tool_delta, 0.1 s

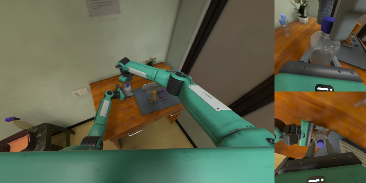R -84 625 556, 1 100 0, 53 -1 85, 37. L -64 729 567, 78 37 51, 54 0 -84, 59. Base. Head -1 52. Camera 777, 0 79 62, 100 0 0

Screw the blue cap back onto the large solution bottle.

R500499500501500447500 L500500500500500500494 B500500500
